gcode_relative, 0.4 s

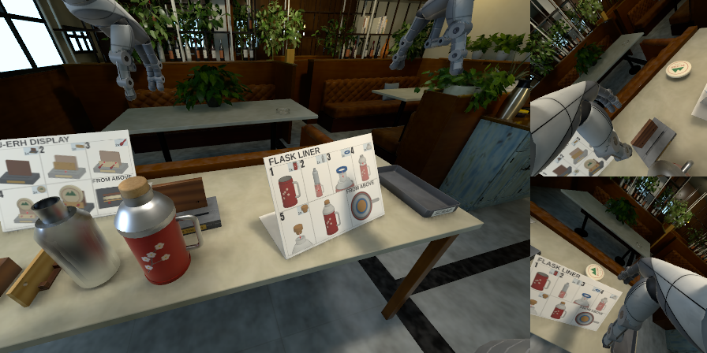R 499 -444 489, 0 0 -100, 100 0 0, 104, tips 9 -10 133, 26 112 135, 7 113 135, -10 44 71. L 627 102 449, 0 1 -100, -97 26 0, 75, tips 11 -6 134, 26 -97 136, 6 -97 135, -11 -43 71. Base. Camera 140 -24 520, 81 -21 -55, -25 -97 0

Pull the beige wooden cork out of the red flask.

T1 G91 G1 X-0.1 Y0.3 Z0.2
T2 G91 G1 X-35.4 Y21.2 Z-37.1 A0.4 B-0.1 C-16.8 S71.5
T2 M100 (thumb) -0.5 -1.2 0.0
T2 M100 (index) 0.0 -0.6 -0.1
T2 M100 (middle) 0.0 -0.1 0.0
T2 M100 (ring) -0.3 -0.3 0.2
